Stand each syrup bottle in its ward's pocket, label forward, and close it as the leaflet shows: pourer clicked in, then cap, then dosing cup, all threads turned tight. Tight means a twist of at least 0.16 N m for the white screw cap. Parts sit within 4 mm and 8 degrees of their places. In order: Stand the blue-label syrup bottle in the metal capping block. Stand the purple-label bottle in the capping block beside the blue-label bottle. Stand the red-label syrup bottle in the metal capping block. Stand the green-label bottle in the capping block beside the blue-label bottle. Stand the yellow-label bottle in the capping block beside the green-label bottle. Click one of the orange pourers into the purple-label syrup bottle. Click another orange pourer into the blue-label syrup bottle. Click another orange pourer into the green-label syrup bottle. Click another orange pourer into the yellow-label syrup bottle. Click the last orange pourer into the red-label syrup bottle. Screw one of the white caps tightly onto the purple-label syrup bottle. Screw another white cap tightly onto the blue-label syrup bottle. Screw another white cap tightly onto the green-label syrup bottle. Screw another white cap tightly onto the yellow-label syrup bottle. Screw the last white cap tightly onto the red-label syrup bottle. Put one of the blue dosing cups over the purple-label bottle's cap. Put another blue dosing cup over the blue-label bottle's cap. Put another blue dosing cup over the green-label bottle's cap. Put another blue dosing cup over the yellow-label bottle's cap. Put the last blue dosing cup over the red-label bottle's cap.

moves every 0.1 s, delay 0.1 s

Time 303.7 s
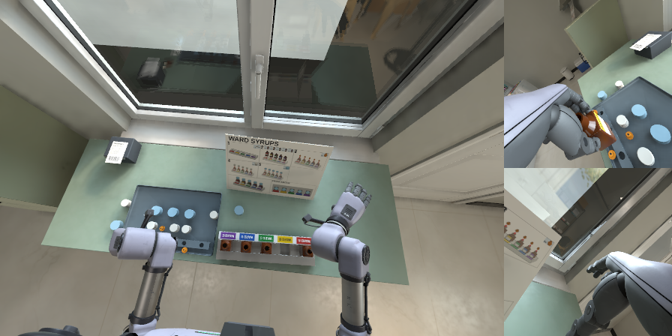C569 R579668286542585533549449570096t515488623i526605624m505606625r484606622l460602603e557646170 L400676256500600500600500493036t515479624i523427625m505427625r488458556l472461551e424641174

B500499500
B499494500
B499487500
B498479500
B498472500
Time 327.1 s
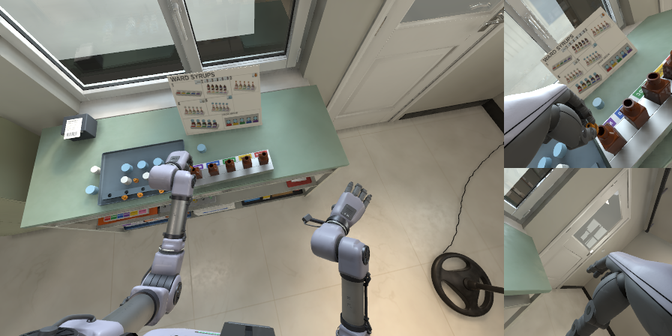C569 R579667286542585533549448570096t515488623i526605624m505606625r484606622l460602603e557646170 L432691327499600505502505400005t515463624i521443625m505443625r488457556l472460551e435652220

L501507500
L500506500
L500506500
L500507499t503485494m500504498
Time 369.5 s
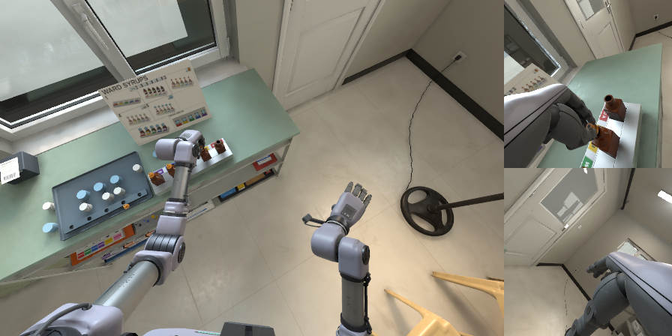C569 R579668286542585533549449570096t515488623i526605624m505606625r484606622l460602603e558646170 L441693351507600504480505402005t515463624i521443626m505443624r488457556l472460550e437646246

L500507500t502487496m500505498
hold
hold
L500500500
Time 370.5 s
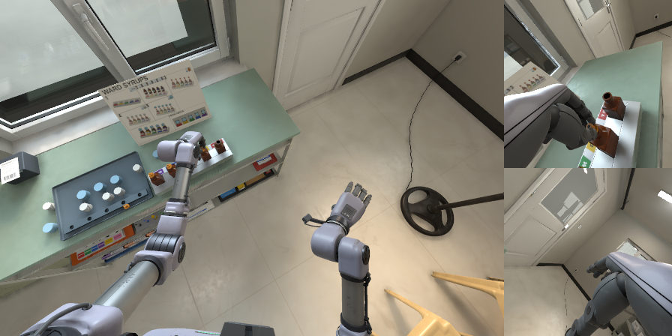C569 R579668286542585533549448570096t515488623i526605624m505606625r484606622l460602603e558646170 L441695352507600504480506402005t515464624i521444626m505444624r488457556l472460550e437646246

L501511497t502482494i499511496
L501512496t502479491i499512495m500507497
L501512496
hold
hold
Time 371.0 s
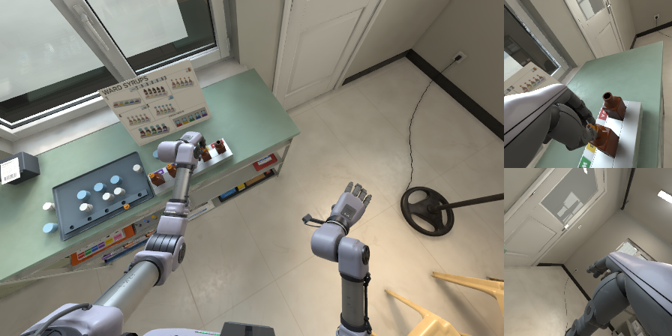C569 R579668286542585533549448570096t515488623i526605624m505606625r484606622l460602603e558646170 L441696352508600505480507402004t515464624i521444625m505445624r488457556l472460550e437646245

L500508496t502484495i499509497m500505498
L500505497t501494498i500503499m500502499
L500503498t500501500i500499500m500499500
L500501499
Lt500501500i500499500m500499500
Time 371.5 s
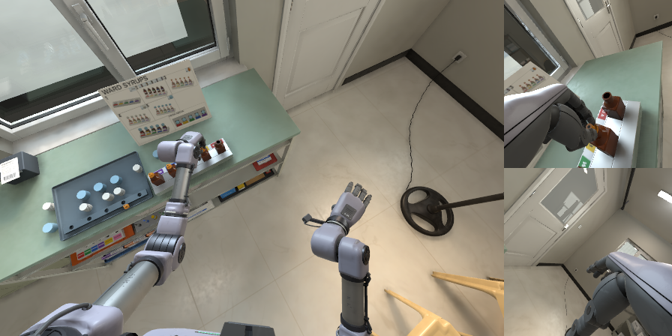C569 R579668286542585533549449570096t515488623i526605624m505606625r484606622l460602603e558646170 L441696351508600504480506402006t515465624i521444626m505445624r488457556l472460550e437646246

Lt500501500i500499500m500499500
Lt500503500i500497500m500497500
Lt500507500i501491500m500492501r500501503l500501503
Lt500508500m500490501r500502506l501502505
L500497500t500502500i500497500m500493502r500502506l501502505
L500488500t500501500i500499499m500494501r500501505l500501504
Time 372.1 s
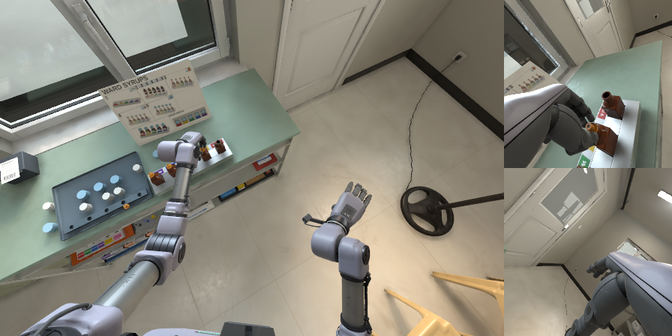C569 R579667286542585533549449570096t515488623i526605624m505606625r484606622l460602603e558646170 L441696351507600504480505402020t515472624i522435626m505437624r488458559l473461553e437646246

L497480497500498500500i500499500m500499501r500501504l500501504
L486480484500492501500i500499500r500501503
L473485469499485501500m500502500r500501502l500500502
L463497457499479501500l500500501
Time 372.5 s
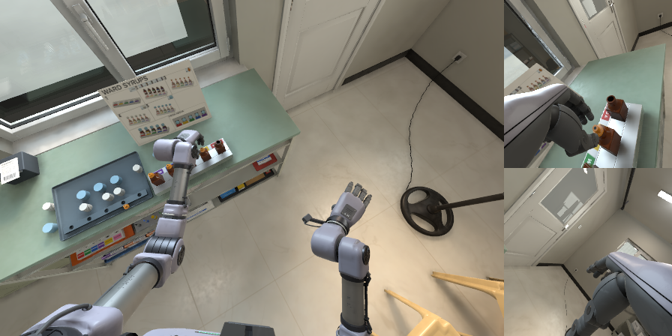C569 R579667286542585533549448570096t515488623i526605624m505606625r484606622l460602603e558646170 L439689349507600505485506401024t515472624i522434625m505433626r489460565l473463558e436647242

L458505452499476501500m500501500r500500501
L456510450499475501500
L456510450499475501500
L455510451498475501500
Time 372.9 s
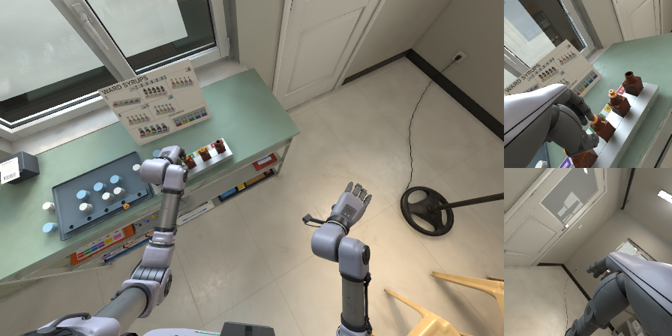C569 R579668286542585533549449570096t515488623i526605624m505606625r484606622l460602603e558646170 L422689330504600505518504402023t515472624i522434625m505434625r489460566l473463559e427651222

L455511453498475501500
L452511457499474501500
L448511460499473501500
L443511466498472500500
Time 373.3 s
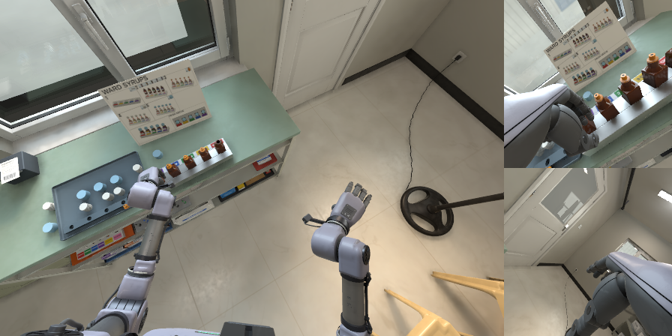C569 R579668286542585533549449570096t515488623i526605624m505606625r484606622l460602603e558646170 L402694310501600504553503415023t515472624i522434625m505434625r489460566l473463559e414648204

L440511470498472500500
L440511473498472500500
L440511473498472501500
L444510476498474501500
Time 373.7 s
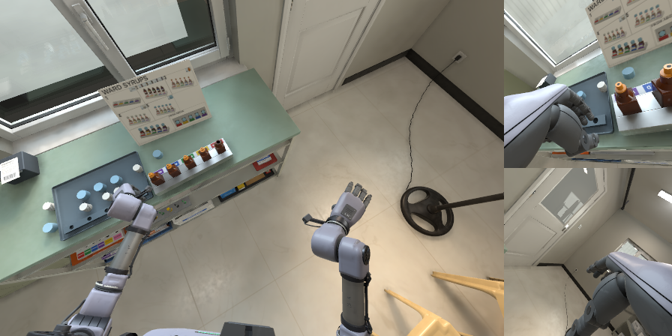C569 R579668286542585533549449570096t515488623i526605624m505606625r484606622l460602603e558646170 L377699296501600502582501443023t515472624i522434625m505434625r489460566l473463559e396640199

L448509478498476500500
L460507483499481500500
L473505488499487500500
L488503494499494500500
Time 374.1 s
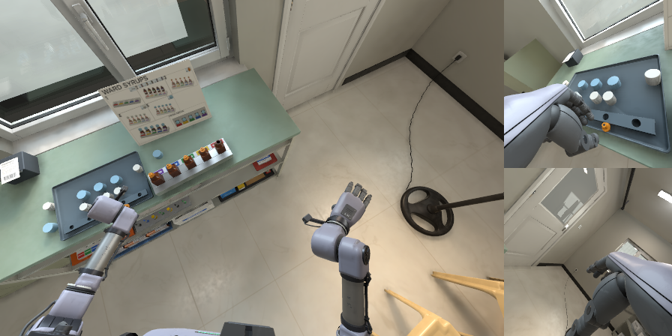C569 R579668286542585533549449570096t515488623i526605624m505606625r484606622l460602603e558646170 L356702287500600501597500474023t515472624i522434625m505434625r489460566l473463559e386632200

L496501498
hold
hold
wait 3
L499510506500499500500
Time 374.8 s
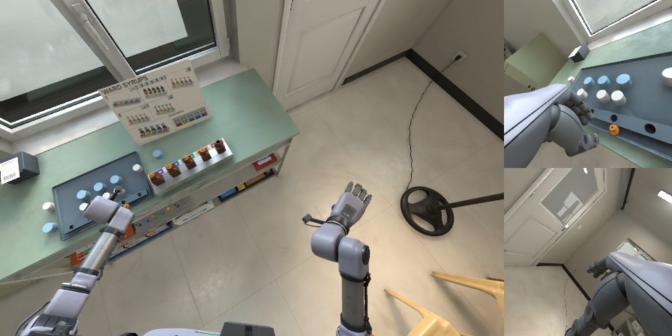C569 R579668286542585533549449570096t515488623i526605624m505606625r484606622l460602603e558646170 L352703285500600500598500479023t515472624i522434625m505434625r489460566l473463559e384631201

L499521512
L500530516
L499534515
L499530509
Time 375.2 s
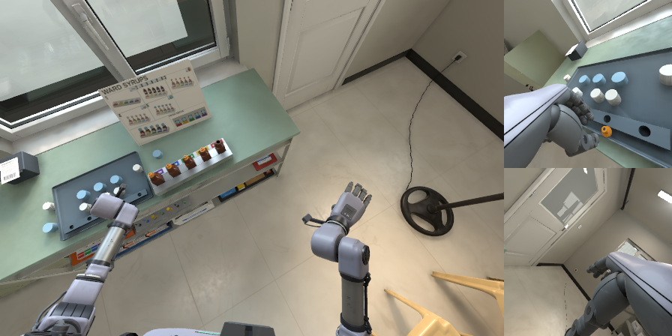C569 R579667286542585533549448570096t515488623i526605624m505606625r484606622l460602603e557646170 L352711289500600500598499480023t515472624i522434625m505434625r489460566l473463559e391637207

L500523503
L501512500
hold
L500500500
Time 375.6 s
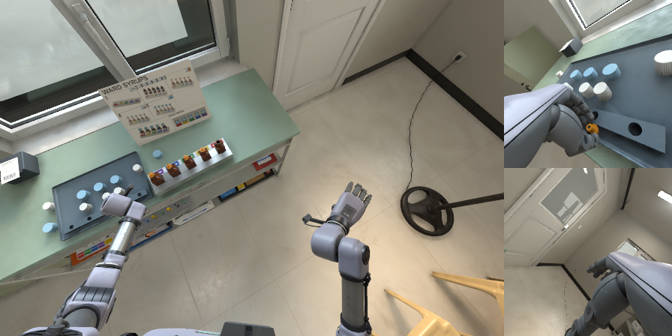C569 R579668286542585533549448570096t515488623i526605624m505606625r484606622l460602603e557646170 L352720292500600500598500480023t515472624i522434625m505434625r489460566l473463559e397642213

hold
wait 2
Lt500498501i500504500m500504500
Lt500496501i500505500m500505500
Lt500496500i500505500m500506500
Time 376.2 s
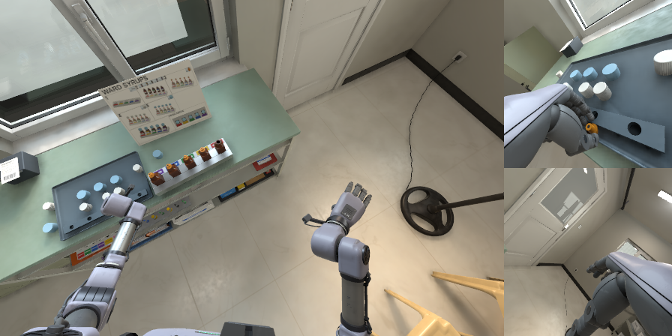C569 R579668286542585533549449570096t515488623i526605624m505606625r484606622l460602603e558646170 L352721292500600500598500480021t515472624i522436625m505436626r489460566l473463559e398642213

Lt500494500i499505500m500506500
Lt500494500i500505500m500506500
Lt500495500i499505500m500506500
Lt500500499i499506500m500501499
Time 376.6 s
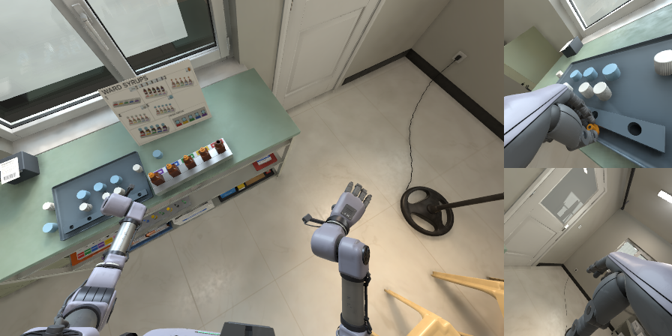C569 R579668286542585533549449570096t515488623i526605624m505606625r484606622l460602603e558646170 L352720292500600500598500480010t515467625i521442626m505442626r489460566l473463559e398642213

Lt500500499i499506499
Lt501489497i500504498m500506497r500500499
Lt502481495i500505497m500509497r500500497l500500498
Lt502485496i500503498m500506498
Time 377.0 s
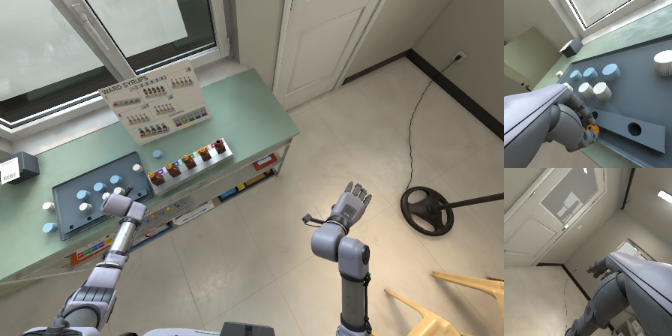C569 R579668286542585533549449570096t515488623i526605624m505606625r484606622l460602603e558646170 L352720292500600500598500480006t515466624i521445626m505445625r489460565l473463559e398642213

Li500506498m500505498r500500497l500500497
Lt501487496i499508497m500507497r500500497
Lt501485495i499509497l500500498
Lr500500497l500500498
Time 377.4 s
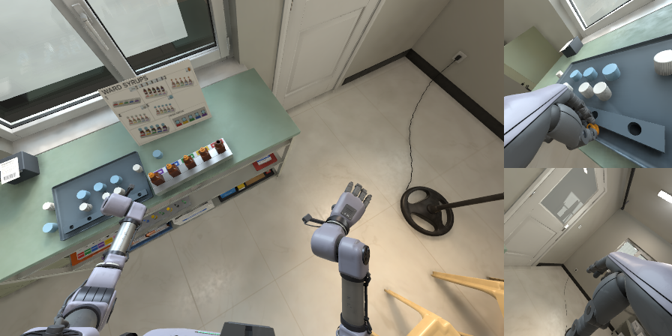C569 R579668286542585533549449570096t515488623i526605624m505606625r484606622l460602603e558646170 L352720292500600500598500480005t515464624i521444625m505445625r489460561l473463556e398642213

L500495500r500499497l500500498
L500485500l500499498
L501472503500501500500
L504460508500504500500m500508496r500499498l500499498
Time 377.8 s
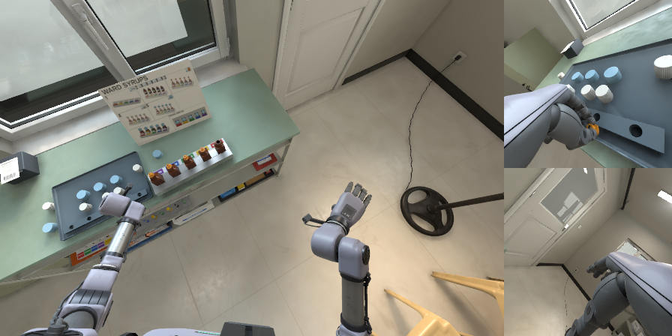C569 R579668286542585533549449570096t515488623i526605624m505606625r484606622l460602603e558646170 L352716292500600500598500480005t515464624i521444625m505445625r488459558l473462554e396641212

L513460520500510500500t502482494i499509496m500509496
L525470536500518500500t503480493i499511496m500510495r500499498l500499498
L534482549500524500500t503478492r500499499
L539489555500527500500t503482493i499510496m500509495l500499499
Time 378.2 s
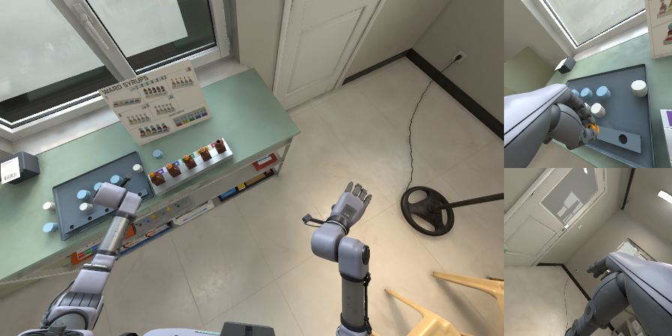C569 R579668286542585533549449570096t515488623i526605624m505606625r484606622l460602603e558646170 L360701303499600500592501461004t515464624i521444625m505446625r488458556l473461552e392638211

L537493554500526500500t502484495i499509497m500508496l500499499
L537493554500527500500t502482493i499510496m500509495
L537493554500527499500t502480493i499511496m500510495
L538492554501527500500t503478491i499512495
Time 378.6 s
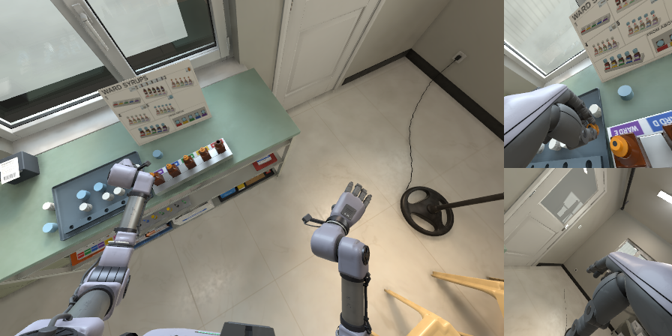C569 R579668286542585533549448570096t515488623i526605624m505606625r484606622l460602603e557646170 L376698326500600499570500429004t515464624i521444626m505446625r488457556l472460550e403643225

L539492552501527500500
L542493550500528500500
L546492543500530500500
L554492535501532500500
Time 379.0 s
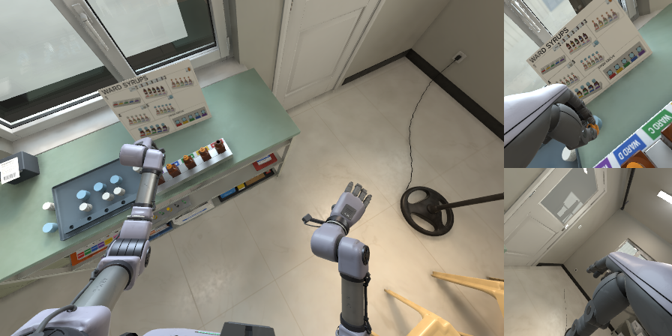C569 R579668286542585533549448570096t515488623i526605624m505606625r484606622l460602603e557646170 L393695347499600499536500407004t515463624i521444625m505446625r488457556l472460550e414643242

L559492525501533499500t503479492m500511494
L562492518500533499500
L562492515500533500500
L564492514500534500500
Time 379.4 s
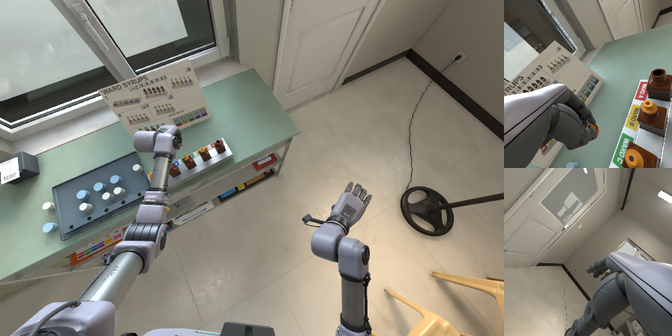C569 R579668286542585533549448570096t515488623i526605624m505606625r484606622l460602603e557646170 L418691358500600500488500401004t515464624i521444625m505446625r488457556l472460550e424641253

L561492513500532500500
L558492513500530499500
L549493510499526499500
L535495507499519500500
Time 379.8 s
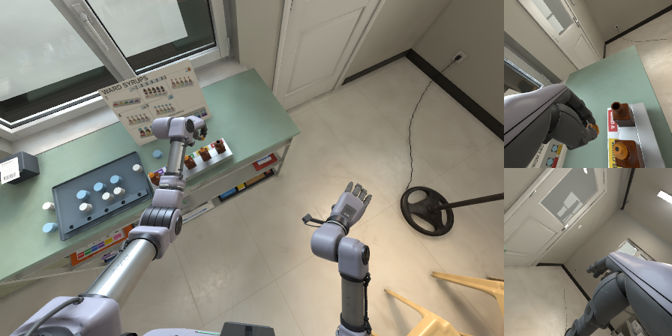C569 R579667286542585533549448570096t515488623i526605624m505606625r484606622l460602603e557646170 L444688364500600501446500416004t515464624i521444625m505446625r488457556l472460550e436636263

L521497504500512500500
L509499502t502483494i499510496m500509495
Lt501486496i499508497m500508496
Lt501486495
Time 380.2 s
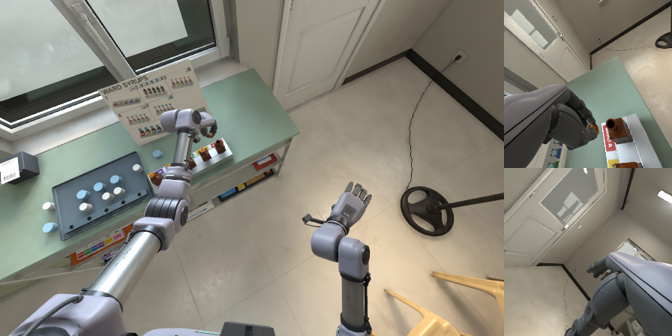C569 R579668286542585533549449570096t515488623i526605624m505606625r484606622l460602603e557646170 L452687365499600501434500425004t515464624i521444625m505446625r488457556l472460550e440632269

hold
Lt502485495
hold
hold
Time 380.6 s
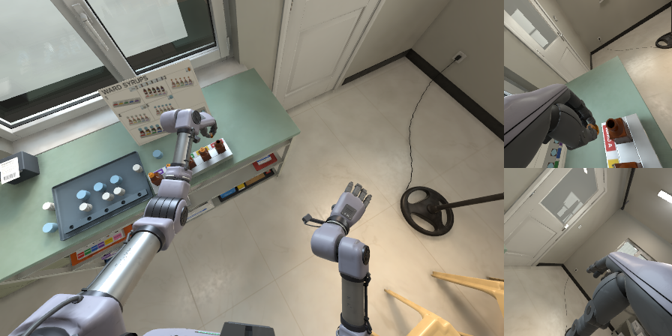C569 R579668286542585533549449570096t515488623i526605624m505606625r484606622l460602603e558646170 L452687365500600501434500425004t515464625i521444625m505446625r488457556l472460550e440632269

L509504495500500497500
L516508491500501494500
L517513490499501494500
L511513494500500496500
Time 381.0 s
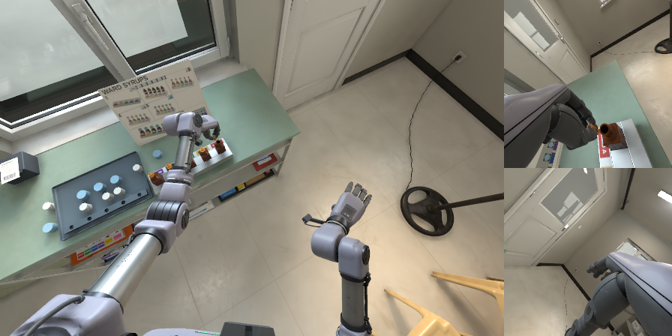C569 R579668286542585533549449570096t515488623i526605624m505606625r484606622l460602603e558646170 L456689363505600500433503426004t515464625i521444625m505446625r488457556l472460550e441633267

L505510498
L502507499
L501506500
L500506500
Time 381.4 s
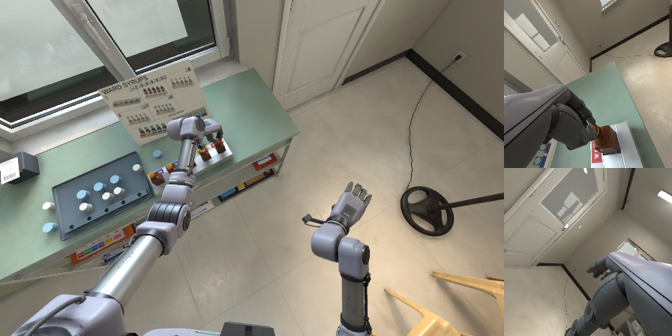C569 R579668286542585533549449570096t515488623i526605624m505606625r484606622l460602603e558646170 L458693362507600500434505425004t515464625i521444625m505446625r488457556l472460550e442634266

hold
hold
hold
L500503500
L500506500
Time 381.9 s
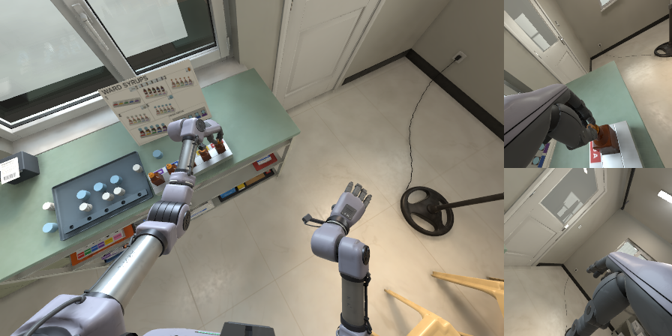C569 R579668286542585533549449570096t515488623i526605624m505606625r484606622l460602603e558646170 L458694362507600500434505425004t515464625i521444625m505446625r488457556l472460550e442634266

L500507499
L500508498t501484495m500508496
L500510497t501482493i499509496m500509495
L500511496t502480493i499510496m500510495
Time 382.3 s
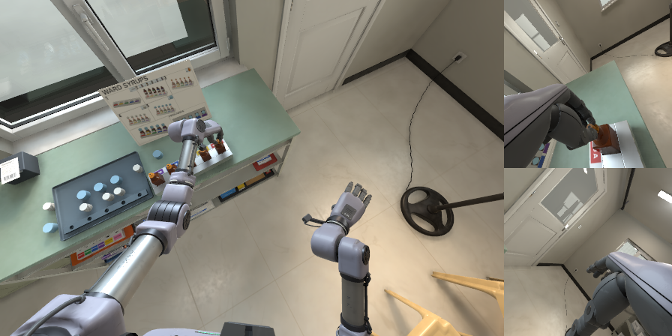C569 R579668286542585533549448570096t515488623i526605624m505606625r484606622l460602603e558646170 L458695362507600501434506425004t515465625i521445625m505446624r488457556l472460550e442634267

L500511496t502477491m500509496
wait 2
L500507497t501488496i500505498m500504498
L500504497t500501500i500501500m500501500
L500502498i500499500m500499500
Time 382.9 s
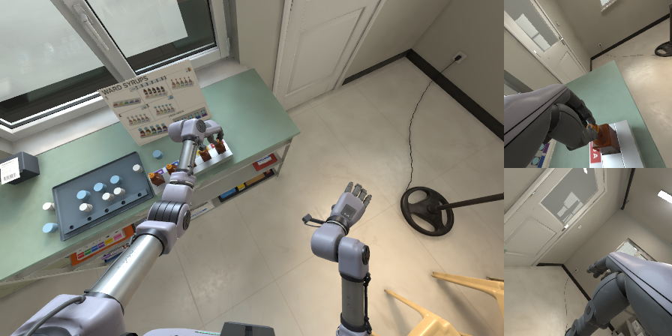C569 R579668286542585533549449570096t515488623i526605624m505606625r484606622l460602603e558646170 L458696362507600501434506425004t515465624i521444625m505447624r488457556l472460550e442634266

L500500499t500501500
Li500499500m500499500
Lt500501500i500499500m500499500
Lt500505500i501495500m500495500
Lt500508500i501491500m500489500r500502505l500501504
Lt500505500i501491500m500487500r500501505l501503505
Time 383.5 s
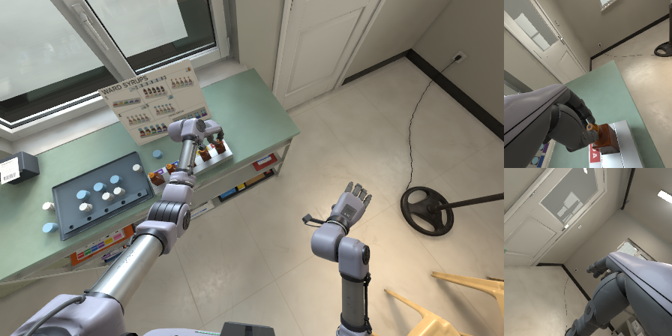C569 R579667286542585533549449570096t515488623i526605624m505606625r484606622l460602603e558646170 L458695362507600500434505425010t515468625i521442625m505444624r488457556l472460550e442634267

Lt500501500i500496500m500493501r500501505l501502506
Lm500499501r500501505l500501505
L500493500t500502500i500498500m500499501r500501505l500500504
L500482500t500506500i501494500m500495500r500501504
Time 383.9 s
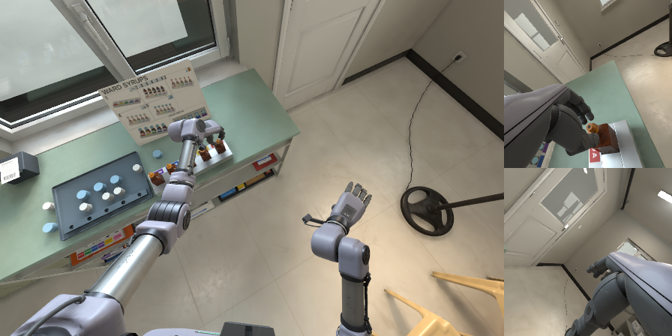C569 R579667286542585533549449570096t515488623i526605624m505606625r484606622l460602603e558646170 L458696362507600500434505425024t515472625i522434625m505433625r489459562l473462557e442634267

L488477492500493500500t500510500i501491500m500491500
L470478480499483500500t500510500i501490500m500490500
L453488467499475501500
L444497462500470501500m500497500
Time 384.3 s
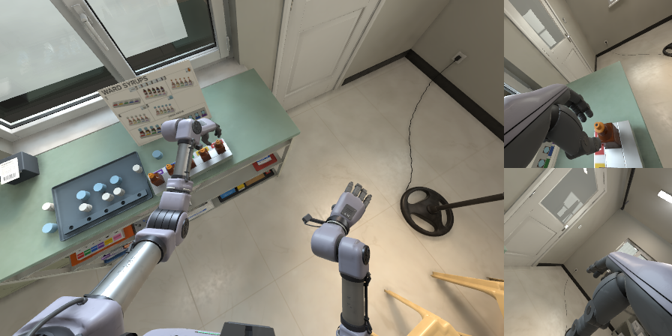C569 R579667286542585533549449570096t515488623i526605624m505606625r484606622l460602603e558646170 L453687358507600501442505418040t515481625i523425625m505425626r489460566l473462559e439639259

L441503460500467501500
L441504460499466500500
L440504460499466500500
L441505461499467501500
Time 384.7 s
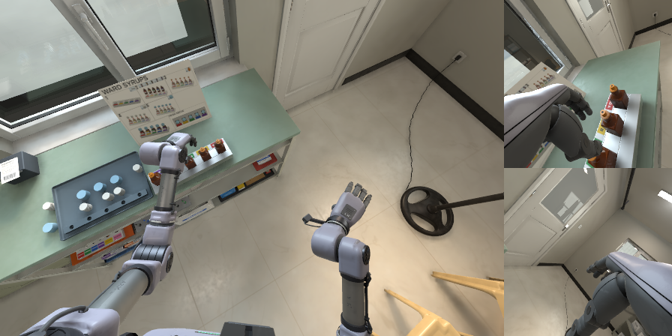C569 R579668286542585533549449570096t515488623i526605624m505606625r484606622l460602603e558646170 L429687342505600503486504401047t515484625i523422625m505422626r489460566l473462559e427648237

L441505460499467501500
L441504460499467501500
L440504461499467501500
L439505461499466501500
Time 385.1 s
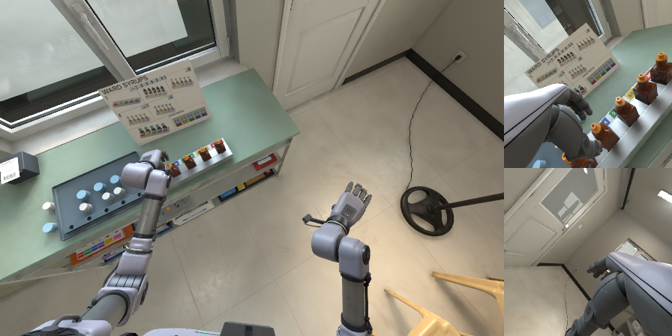C569 R579668286542585533549449570096t515488623i526605624m505606625r484606622l460602603e558646170 L404688325503600504533503406047t515484625i523422625m505422626r489460566l473462559e412648219

L439504460499466501500
L440504460498466501500
L440504461498467501500
L440504461499467501500
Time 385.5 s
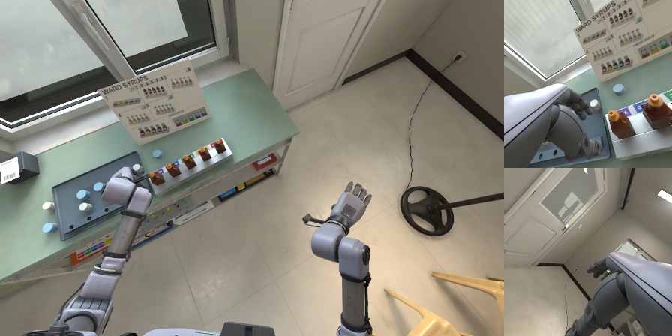C569 R579668286542585533549449570096t515488623i526605624m505606625r484606622l460602603e558646170 L378690309501600503574502433047t515484625i523422625m505422626r489460566l473462559e395640208

L440504460499467501500
L441504461498467500500
L439504460498466500500
L439503461499466500500
